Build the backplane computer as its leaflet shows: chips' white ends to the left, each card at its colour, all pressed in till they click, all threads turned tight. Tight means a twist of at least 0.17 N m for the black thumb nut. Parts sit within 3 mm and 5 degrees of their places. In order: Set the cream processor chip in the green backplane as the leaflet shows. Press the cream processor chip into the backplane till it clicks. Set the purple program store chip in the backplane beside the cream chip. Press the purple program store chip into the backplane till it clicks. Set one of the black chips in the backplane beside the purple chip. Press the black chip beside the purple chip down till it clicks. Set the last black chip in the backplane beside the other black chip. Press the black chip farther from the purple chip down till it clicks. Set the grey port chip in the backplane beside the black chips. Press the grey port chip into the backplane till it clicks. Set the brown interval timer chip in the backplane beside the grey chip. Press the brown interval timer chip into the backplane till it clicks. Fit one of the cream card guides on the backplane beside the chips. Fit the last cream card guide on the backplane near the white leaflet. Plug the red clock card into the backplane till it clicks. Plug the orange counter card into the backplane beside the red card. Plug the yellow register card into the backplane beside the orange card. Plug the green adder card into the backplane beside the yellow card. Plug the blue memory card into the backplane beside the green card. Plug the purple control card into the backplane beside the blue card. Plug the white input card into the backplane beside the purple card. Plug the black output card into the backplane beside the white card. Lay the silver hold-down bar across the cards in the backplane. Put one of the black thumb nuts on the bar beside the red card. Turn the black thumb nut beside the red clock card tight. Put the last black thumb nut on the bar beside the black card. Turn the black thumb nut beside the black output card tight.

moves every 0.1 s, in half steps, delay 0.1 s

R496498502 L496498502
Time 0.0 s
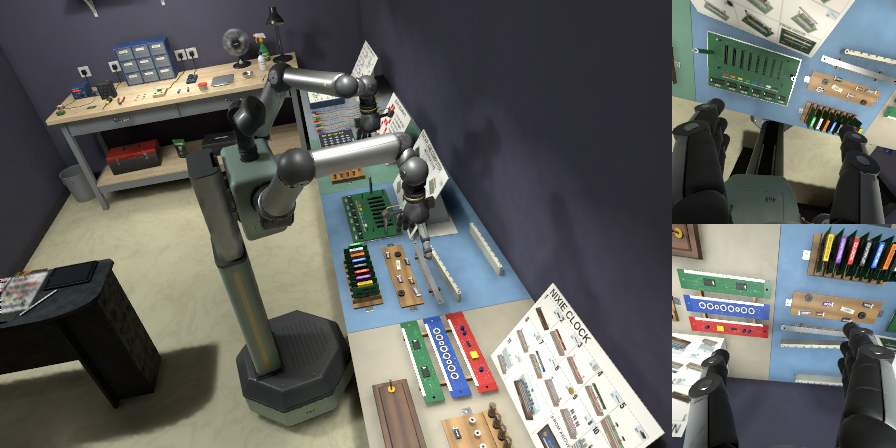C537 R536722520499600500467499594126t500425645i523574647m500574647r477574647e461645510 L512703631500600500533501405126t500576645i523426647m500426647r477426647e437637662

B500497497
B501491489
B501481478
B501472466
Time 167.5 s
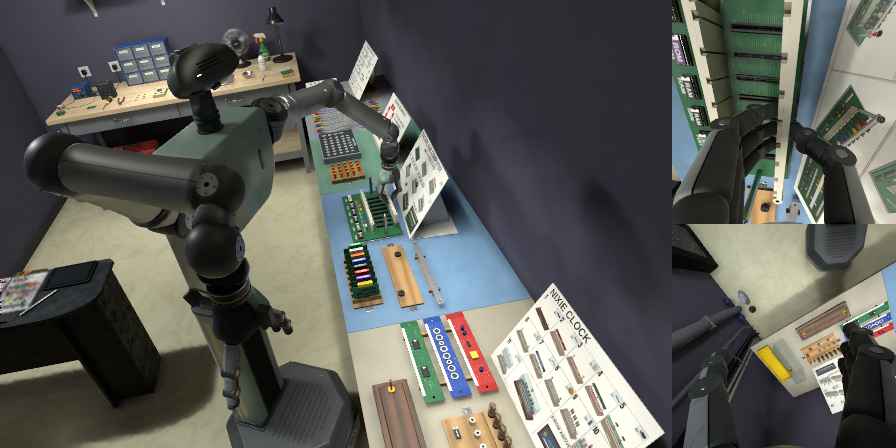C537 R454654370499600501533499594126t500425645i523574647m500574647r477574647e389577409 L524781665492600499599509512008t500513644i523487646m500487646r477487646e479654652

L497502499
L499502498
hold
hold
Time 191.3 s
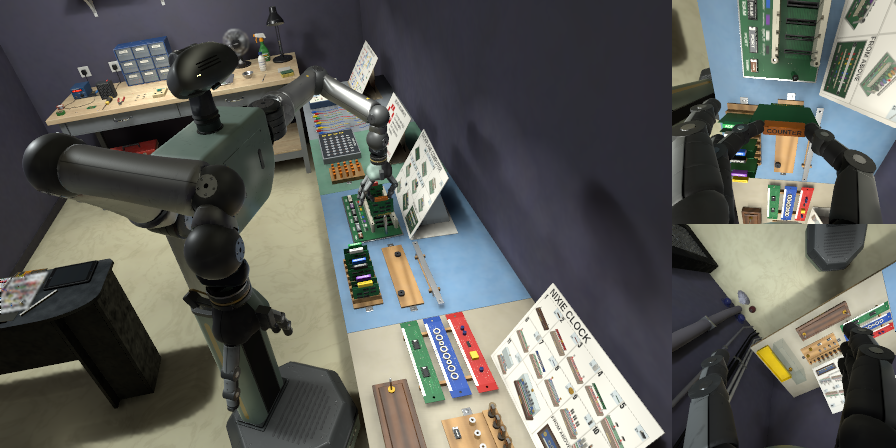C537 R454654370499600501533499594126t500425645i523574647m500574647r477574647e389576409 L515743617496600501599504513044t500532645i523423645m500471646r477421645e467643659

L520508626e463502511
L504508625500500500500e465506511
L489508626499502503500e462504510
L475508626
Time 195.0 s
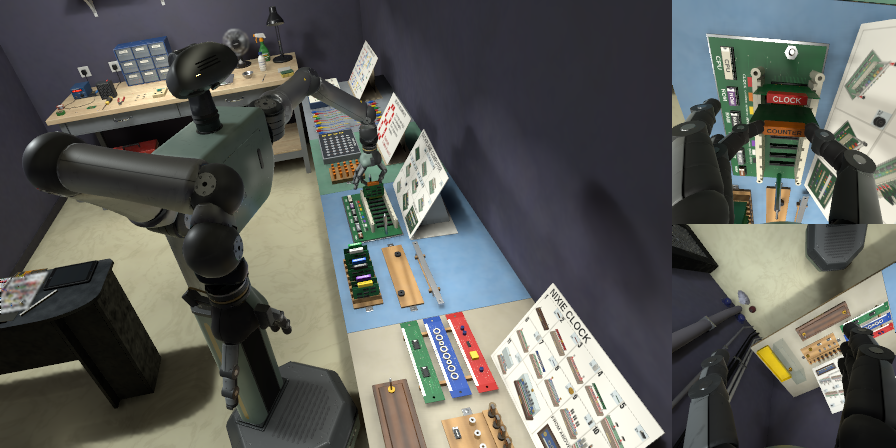C537 R454653370500600501533499594126t500425645i523574647m500574647r477574647e389576409 L508768682498600499599502513044t500532645i523423645m500471646r477421645e459644662

L499498498
hold
L496504500
L496516500
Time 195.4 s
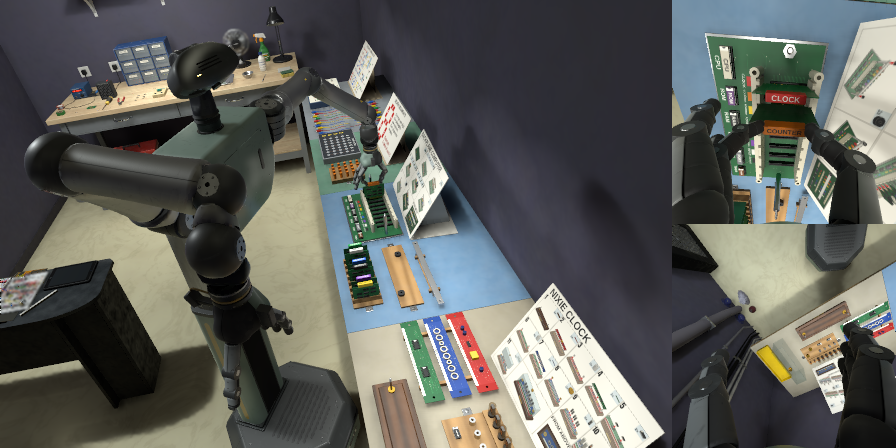C537 R454654370499600501533499594126t500425645i523574647m500574647r477574647e390576409 L509768682498600499599502513044t500532645i523423645m500471646r477421645e459644662

L497522499
L499520498
L499518498
L497518499
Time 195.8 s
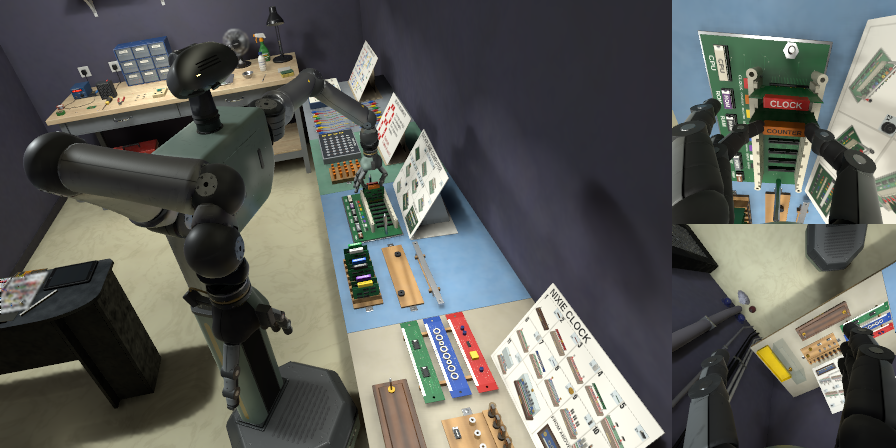C537 R454654370499600501533499594126t500425645i523574647m500574647r477574647e390577409 L509773682498600499599502513044t500532645i523423645m500471646r477421645e462645661

L497518499
L497526499t500482496m500528491r500501500
L497528499t500481495m500529491
L496528497t500478494m500532489
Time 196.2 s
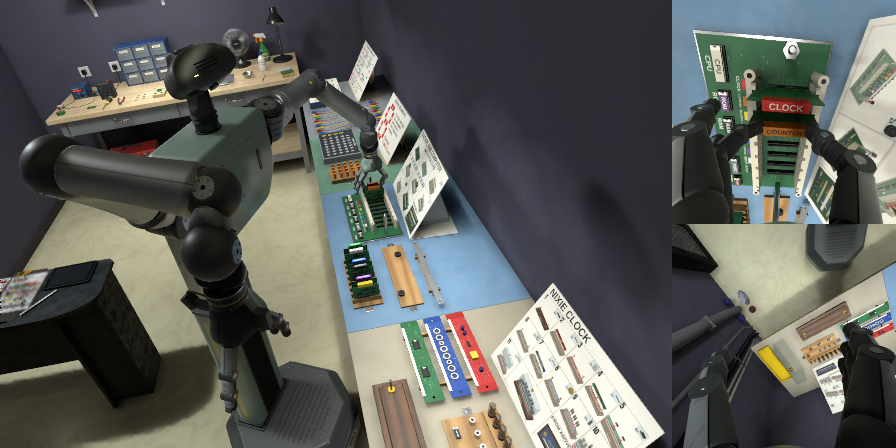C537 R453654369500600501533499594126t500425645i523574647m500574647r477574647e389576409 L509774682499600500599501513044t500532644i523423645m500471645r477422645e464646660

L497520499t500489498m500517497
L497506499497500504500t500499500m500500501r500499500
L497498499t500500501m500499500
L498496496t500501500m500499500
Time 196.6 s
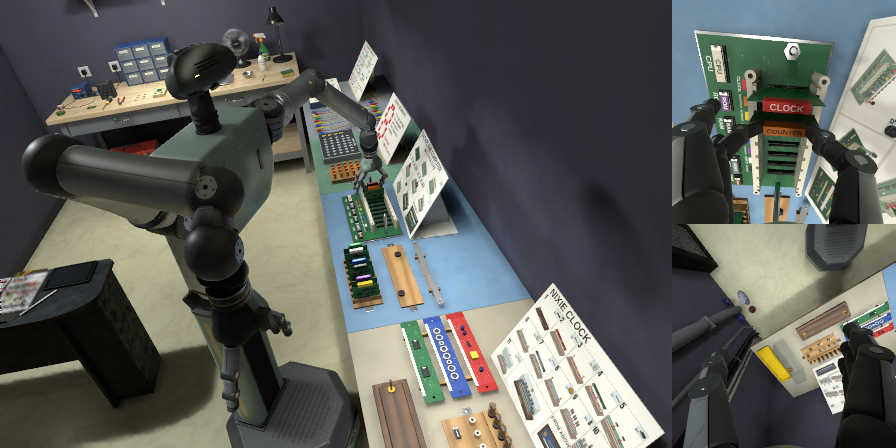C537 R454654370499600501533499594126t500425645i523574647m500574647r477574647e390577409 L509774682499600499599501513046t500533644i523423645m500470646r477422645e463646660

hold
L496496497t500502500m500501500
Lt500506500i500498499m500496500r500499499
Lt500507500i500488494m500494500r500488493
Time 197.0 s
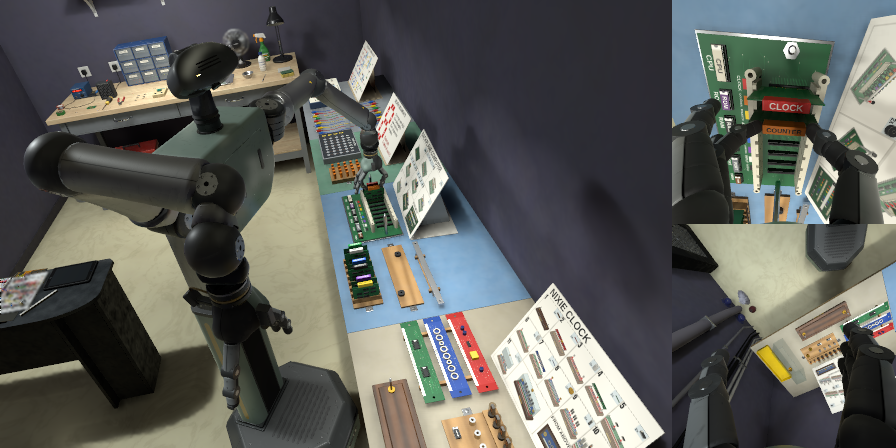C537 R454653370499600501533499594126t500425645i523574647m500574647r477574647e390577409 L509774682498600499599502513049t500535644i523423645m500468646r477421645e463646660

L497498499i500483491m500493501r500485491
Lt500502501m500496501r500484490
L497482499i500487491r500486490
L497462499i500490492
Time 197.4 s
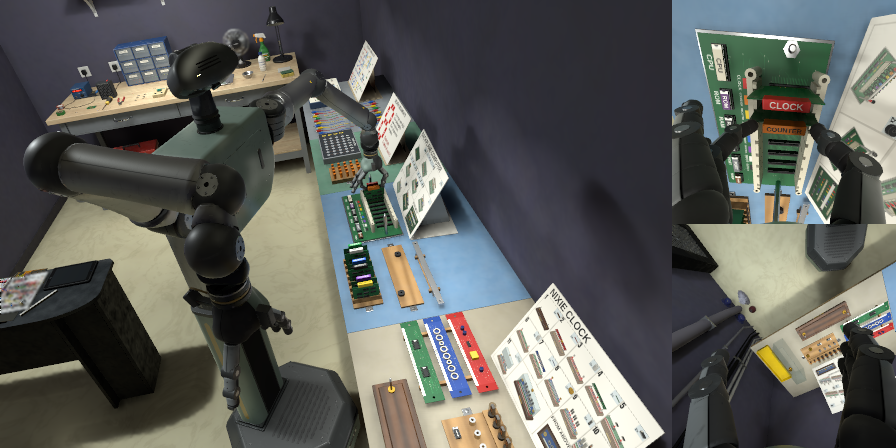C537 R454654370499600501533499594126t500425645i523574647m500574647r477574647e389576409 L509774682498600499599502513061t500540645i523407637m500462647r477406636e463646660

L491458478r500494495e469478513
L481472447r500497497
L472486416i500498498r500498498
L468492391
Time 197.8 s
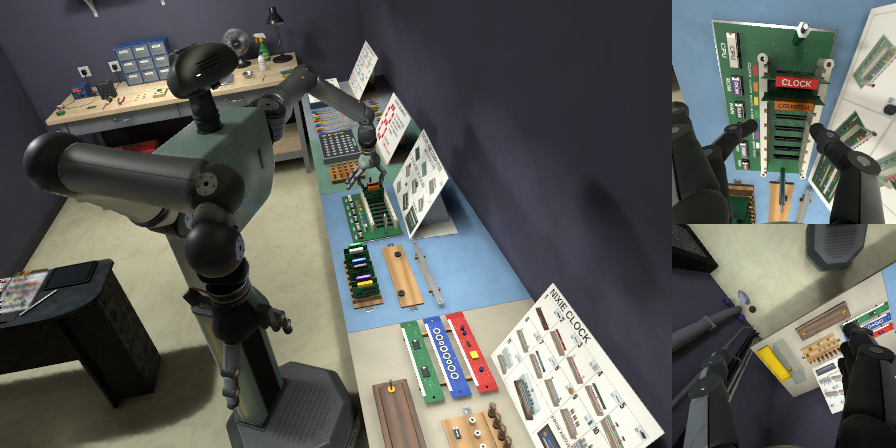C537 R454653370499600501533499594126t500425645i523574647m500574647r477574647e389576409 L506767675498600499599502513060t500540645i523399630m500462647r477399630e456642663

L464496377502500499500i500499499
L461498376e483498506
L463498376e496504500
L467498374e512508496
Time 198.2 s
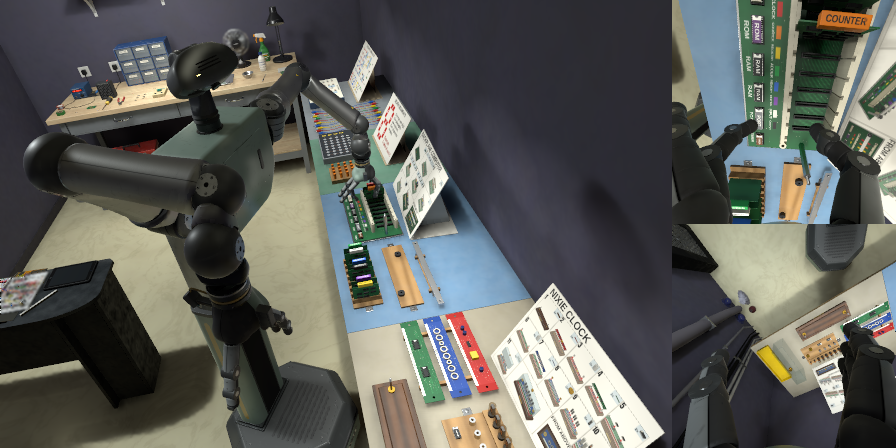C537 R454654370499600501533499594126t500425645i523574647m500574647r477574647e390576409 L499766649499600500599501513060t500540645i523398629m500462647r477398629e451640664

L469498375
L474498375
L476498374
L479500372
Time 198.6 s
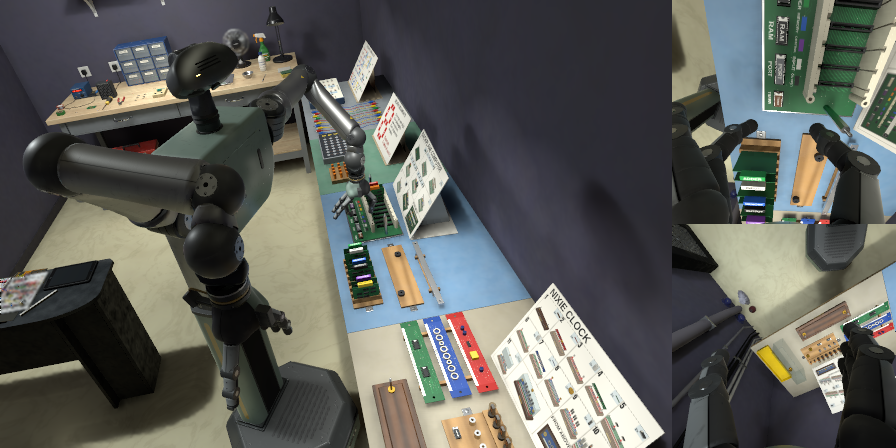C537 R454654370499600501533499594126t500425645i523574647m500574647r477574647e390576409 L493766621499600500599501513060t500540645i523398629m500462647r477398629e456642663

L483498370
L487498370
L491498373e609540435
L495498373499498498500e613538417
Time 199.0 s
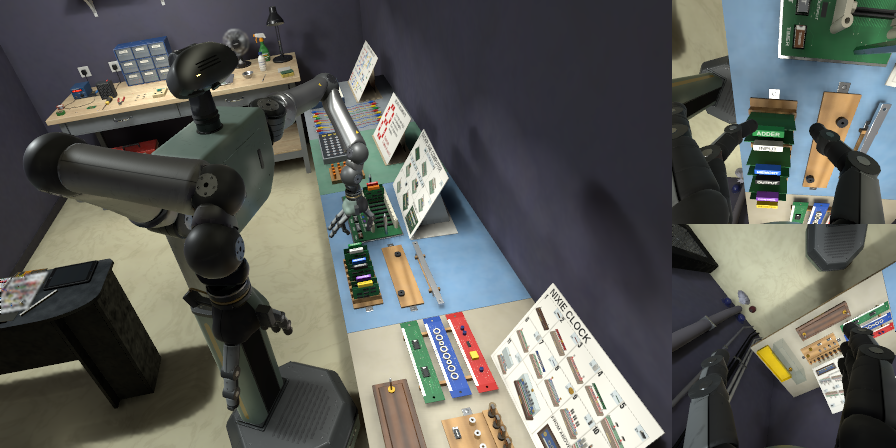C537 R454654370499600501533499594126t500425645i523574647m500574647r477574647e390576409 L490766594498600500599502513060t500540645i523398629m500462647r477398629e475649655

L501498370e614538401
L504498373e606536385
L507498374
L506496372
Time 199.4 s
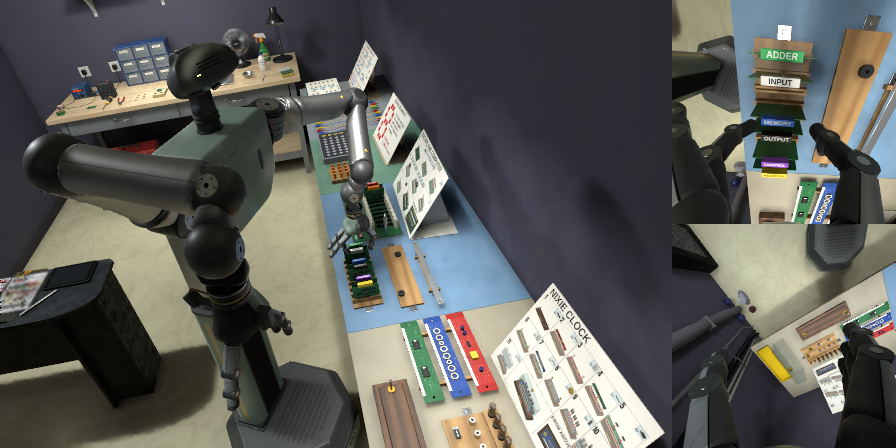C537 R454654370499600501533499594126t500425645i523574647m500574647r477574647e389576409 L491766566499600500599501514060t500540645i523398629m500462647r477398629e499657634

L503496376
L504498386
L503508416
L501520453
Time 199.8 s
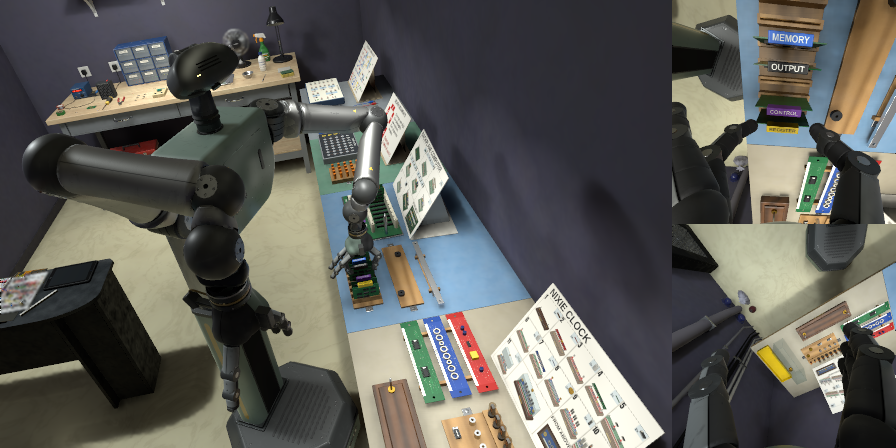C537 R454654369499600501533499594126t500425645i523574647m500574647r477574647e389576409 L493766540499600500599501514060t500540645i523398629m500462647r477398629e513664607

L500518482
hold
hold
hold
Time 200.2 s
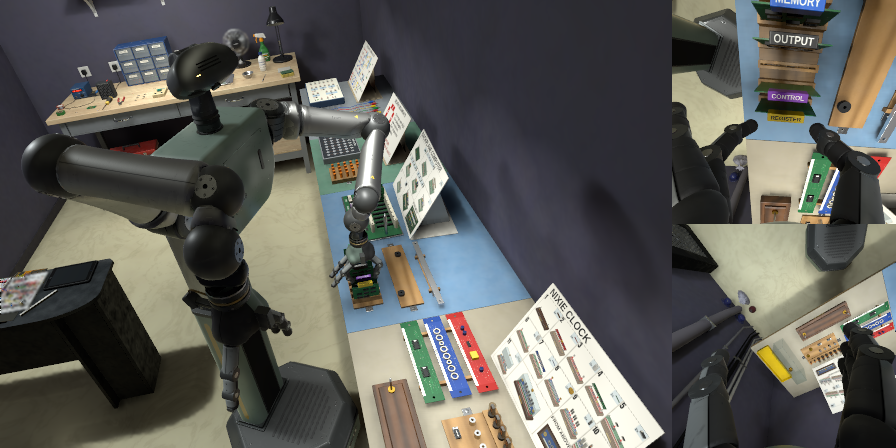C537 R454654370499600501533499594126t500425645i523574647m500574647r477574647e389576409 L493769536499600500599501514060t500540645i523398629m500462647r477398629e514666600

hold
hold
hold
hold
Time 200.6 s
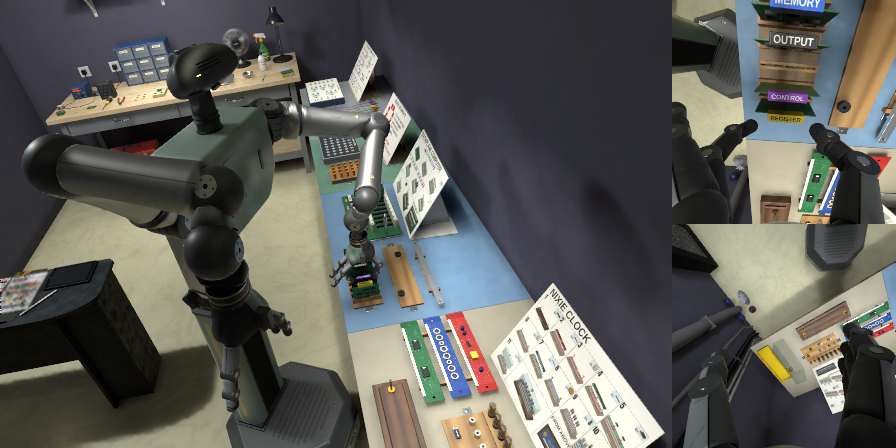C537 R454654369499600501533499594126t500425645i523574647m500574647r477574647e389576409 L493769536499600500599501514060t500540645i523398629m500462647r477398629e514666600

L498500505
hold
hold
hold
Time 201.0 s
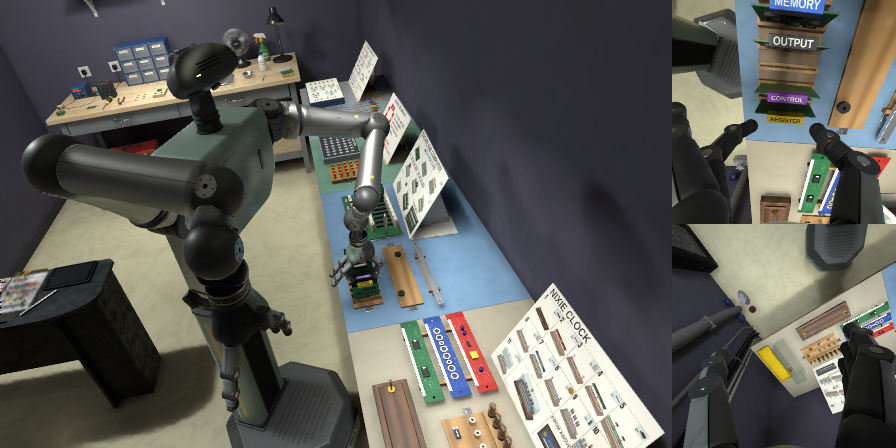C537 R454654370499600501533499594126t500425645i523574647m500574647r477574647e389576409 L493769536499600500599501514060t500540645i523398629m500462647r477398629e514666600

L501512502503500501500t500499500m500501500
L500524500505500502500t500497500m500504500
L498528501505500502500t500492499i500503503m500513498r500502502
L499522503t500497500i500499500m500502500r500499500
